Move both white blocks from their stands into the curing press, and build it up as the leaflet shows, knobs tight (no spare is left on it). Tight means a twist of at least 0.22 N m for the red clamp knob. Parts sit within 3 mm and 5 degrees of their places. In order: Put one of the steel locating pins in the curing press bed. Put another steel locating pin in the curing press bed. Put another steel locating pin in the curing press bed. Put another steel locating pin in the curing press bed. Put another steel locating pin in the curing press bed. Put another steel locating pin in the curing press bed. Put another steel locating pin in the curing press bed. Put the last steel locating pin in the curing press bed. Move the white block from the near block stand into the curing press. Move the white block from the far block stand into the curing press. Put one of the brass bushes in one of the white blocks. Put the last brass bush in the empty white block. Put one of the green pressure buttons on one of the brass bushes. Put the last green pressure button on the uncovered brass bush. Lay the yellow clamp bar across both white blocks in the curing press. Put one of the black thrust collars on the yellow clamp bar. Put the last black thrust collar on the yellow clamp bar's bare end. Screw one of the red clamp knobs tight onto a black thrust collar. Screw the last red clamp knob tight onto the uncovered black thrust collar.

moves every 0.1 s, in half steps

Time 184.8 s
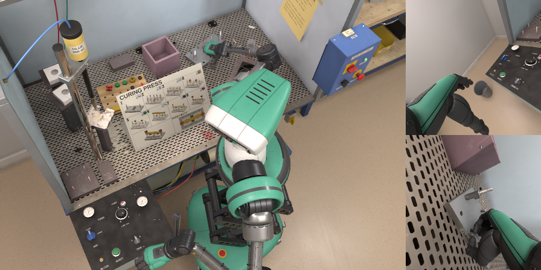C559 R525935631521591536416498554002t518533606i519555606m507544571r490540563l479539557e580843549 L470876342499600500598501518096t515512623i521394624m504394625r487393622l472396602e557880320

Rm500500497r500500497
Rm500500497r500500497l500501498
Rm500500497
Rt500502498m500500497r500501498l500501499
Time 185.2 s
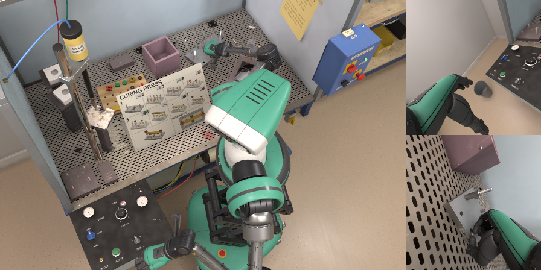C559 R525935631521591536416498554001t518534606i519555607m507544567r490540560l479540554e580843549 L470876342499600500598501518096t515512623i521394624m504394625r487393622l472396602e557880320

Rm500501498l500501499
Rt500504497i501497498m500501498l500501499
R498502501i501496498r499501498l500501499
R498500501l500501499
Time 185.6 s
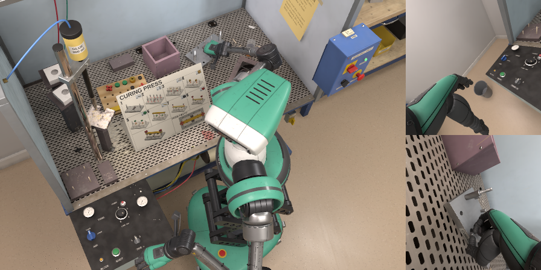C559 R525935631521591536416498554001t518534606i519555607m507545564r490541558l478541552e580843549 L470876342499600500598501518096t515512623i521394624m504394625r487393622l472396602e557880320

R498496501m500500499l500501499
R497492503r500501499
R496486501t500506497i501493497l500500499
R497482500t500503499i501495498r500501499
